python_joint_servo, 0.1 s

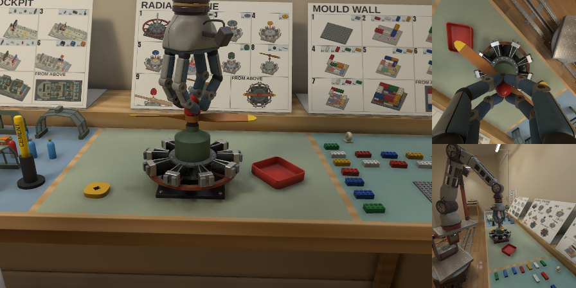R joints -25 21 114 0 44 -162, 726 209 160, 0 1 -100, -99 -13 0, 2, tips 19 -10 145, 18 8 144, -18 9 144, -18 -8 144. Torso joints 393. Base. Camera 390 -319 355, 55 74 -40, 81 -59 2
arm.servo_j([-0.442, 0.374, 1.996, 0.008, 0.767, -2.833])
arm.gripper.move(0.002)
arm.move_thumb(0.019, -0.010, 0.145)
arm.move_index(0.018, 0.008, 0.144)
arm.move_middle(-0.018, 0.009, 0.144)
arm.move_ring(-0.018, -0.008, 0.144)
torso.move(0.393)
base.move(0.000, 0.000, 0.000)

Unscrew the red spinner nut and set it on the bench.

arm.servo_j([-0.441, 0.375, 1.997, 0.005, 0.763, -2.439])
arm.gripper.move(0.021)
arm.move_thumb(0.018, -0.019, 0.148)
arm.move_index(0.018, 0.019, 0.147)
arm.move_middle(-0.018, 0.020, 0.147)
arm.move_ring(-0.018, -0.019, 0.147)
